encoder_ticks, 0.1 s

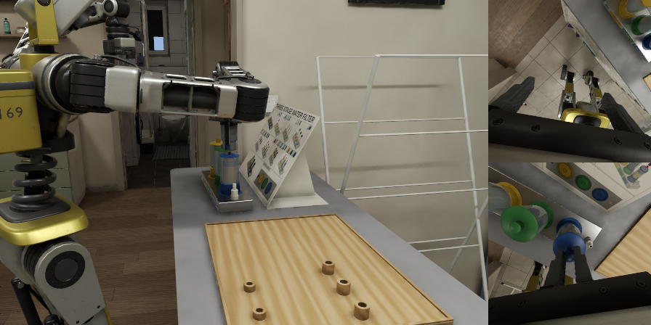R joints 81 36 -75 96 -96 100 49, 465 -150 176, 0 -1 -100, 17 -99 1, 15. L joints 136 49 -101 117 127 -98 68, 320 180 361, 0 0 -100, 0 -100 0, 110. Torso joints 475. Base. Camera -294 -958 414, 69 68 -25, 70 -71 0
2974,2457,1191,3142,952,3190,2606,15,3594,2610,901,3380,3497,928,2818,110,475,0,0,2048

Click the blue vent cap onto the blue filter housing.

2964,2455,1186,3140,942,3180,2605,0,3594,2610,901,3381,3497,928,2818,110,475,0,0,2048
